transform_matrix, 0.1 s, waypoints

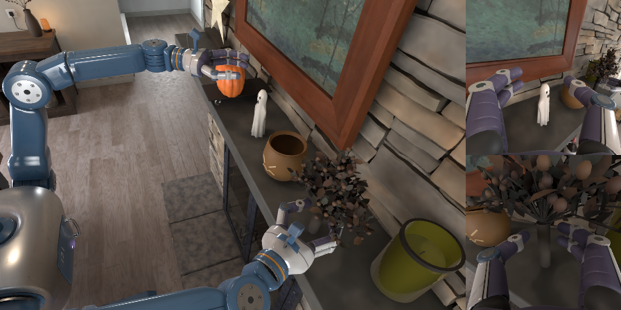R 745 -255 1504, 89 45 -4, 45 -89 0, 43, tips 0 -30 145, 12 30 147, -12 30 147. L 713 135 1634, 82 -57 2, -57 -82 0, 66, tips 0 42 146, 12 -41 147, -12 -41 147. Camera 459 -492 1963, 27 67 -69, 94 -34 4
right matrix: 0.038 0.452 0.891 0.745 0.022 -0.892 0.451 -0.255 0.999 0.002 -0.044 1.504; gripper: 0.043; thumb: 0.000 -0.030 0.145; index: 0.012 0.030 0.147; middle: -0.012 0.030 0.147
left matrix: -0.013 -0.573 0.820 0.713 0.008 -0.820 -0.572 0.135 1.000 -0.001 0.015 1.634; gripper: 0.066; thumb: 0.000 0.042 0.146; index: 0.012 -0.041 0.147; middle: -0.012 -0.041 0.147

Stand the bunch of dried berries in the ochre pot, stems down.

right matrix: 0.037 0.451 0.892 0.745 0.021 -0.892 0.451 -0.256 0.999 0.002 -0.042 1.505; thumb: 0.000 -0.029 0.145; index: 0.012 0.028 0.147; middle: -0.012 0.028 0.147
left matrix: -0.009 -0.577 0.817 0.713 0.011 -0.817 -0.577 0.135 1.000 0.004 0.014 1.634; gripper: 0.067; thumb: 0.000 0.043 0.146; index: 0.012 -0.042 0.147; middle: -0.012 -0.042 0.147
